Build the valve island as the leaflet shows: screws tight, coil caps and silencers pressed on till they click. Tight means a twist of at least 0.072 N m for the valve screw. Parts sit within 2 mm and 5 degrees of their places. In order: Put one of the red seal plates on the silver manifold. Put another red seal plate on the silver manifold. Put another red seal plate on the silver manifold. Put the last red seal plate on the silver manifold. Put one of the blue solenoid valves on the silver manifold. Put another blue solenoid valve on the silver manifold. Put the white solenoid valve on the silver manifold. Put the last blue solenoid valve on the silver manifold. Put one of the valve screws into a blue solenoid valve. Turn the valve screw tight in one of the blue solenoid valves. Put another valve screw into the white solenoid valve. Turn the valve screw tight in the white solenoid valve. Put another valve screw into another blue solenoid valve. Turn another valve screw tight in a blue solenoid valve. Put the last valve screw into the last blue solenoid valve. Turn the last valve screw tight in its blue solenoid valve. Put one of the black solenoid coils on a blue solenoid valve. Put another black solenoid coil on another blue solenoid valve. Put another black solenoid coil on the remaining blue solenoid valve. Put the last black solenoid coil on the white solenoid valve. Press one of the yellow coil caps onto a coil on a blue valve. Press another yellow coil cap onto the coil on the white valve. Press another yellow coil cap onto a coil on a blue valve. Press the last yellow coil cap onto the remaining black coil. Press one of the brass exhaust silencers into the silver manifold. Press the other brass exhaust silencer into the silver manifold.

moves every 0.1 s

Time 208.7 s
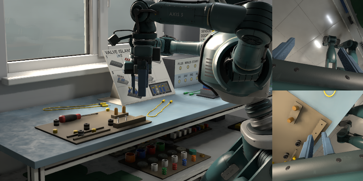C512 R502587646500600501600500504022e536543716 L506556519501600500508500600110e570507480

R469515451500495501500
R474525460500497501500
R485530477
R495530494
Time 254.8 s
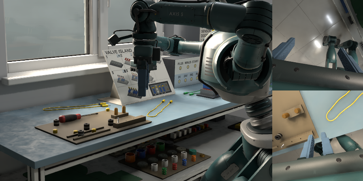C512 R508586661500600500576500564019e546544725 L507556519501600500508500600110e570506480

R463500445500483501500
R464502445500483501500
R464506446499484501500
R466515450499484501500
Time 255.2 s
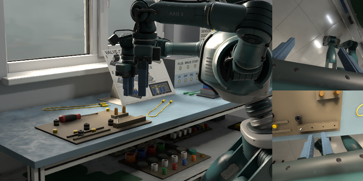C512 R492587636500600499558500582019e525545702 L507556519501600500508500600110e570506480

R472525459500485502500
R483532476500490502500
R494532494
R498520501499499501500
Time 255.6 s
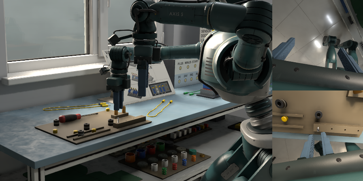C512 R485599624499600500545501589019e520550690 L507556519501600500508500600110e570506480

hold
hold
R500500501
hold
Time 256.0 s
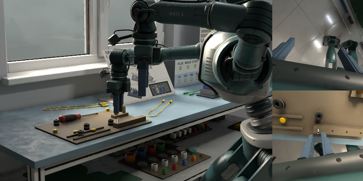C512 R485601624498600499544502590019e520551691 L507556519501600500508500600110e570506480

hold
R500509501500500499500
R500517501501500499500
R500517501
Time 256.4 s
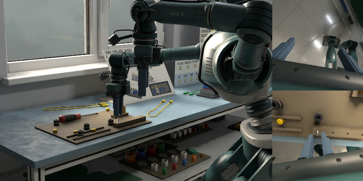C512 R485604624499600500545501590019e521553691 L507556519501600500508500600110e570506480

R500512500
R500507500
hold
hold
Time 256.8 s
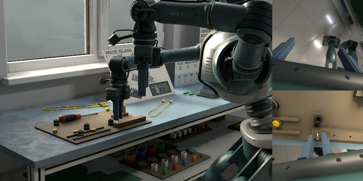C512 R485608624499600500545500590019e521554691 L507556519501600500508500600110e570506480

R500500500500500500481
hold
hold
hold
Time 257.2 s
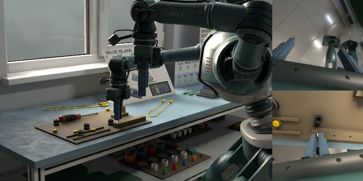C512 R485608624499600500545500590008e521554691 L507556519501600500508500600110e570506480

hold
hold
R500485500
R501468500
R500453500
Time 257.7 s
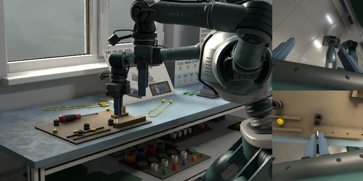C512 R485601624499600500544501590008e520551691 L506556519501600500508500600110e570506480

R502446502
R511450515e504472514
R520461531e515470532
R528477543499500499500e524481543
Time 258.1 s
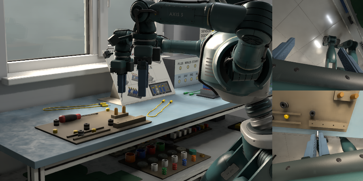C512 R488582629499600500544501590008e523539698 L506557519501600500508500600110e570506480

R533490550e532495549
R535498553e539501550
R536500554
R536501553
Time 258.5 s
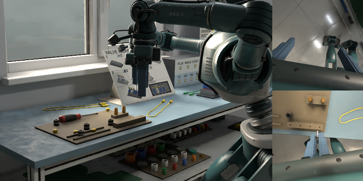C512 R504577654499600499545501590008e539537719 L507557519501600500508500600110e570506480

R536501554
R535501554
R535501553
R536502553
